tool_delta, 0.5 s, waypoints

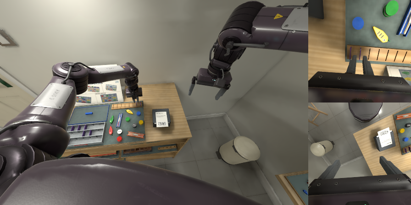R 227 366 322, 0 100 0, -97 0 23, 110. L -140 646 503, 0 100 0, -99 0 -11, 16. Base. Camera 1553, 0 80 60, 100 0 0

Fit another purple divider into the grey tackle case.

R500500500 L501501527 B500500500
